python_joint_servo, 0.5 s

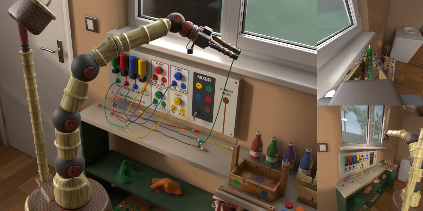R joints 5 2 13 65 -45 52 51, 714 -217 572, 65 -62 -44, -70 -72 -2, 13. Torso joints 16. Base. Camera -512 -1530 1346, 47 73 -50, 84 -54 0
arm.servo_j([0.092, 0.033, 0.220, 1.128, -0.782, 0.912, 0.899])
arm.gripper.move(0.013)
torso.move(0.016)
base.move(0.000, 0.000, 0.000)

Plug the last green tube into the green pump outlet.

arm.servo_j([0.084, 0.006, 0.226, 1.129, -0.871, 0.853, 0.932])
arm.gripper.move(0.011)
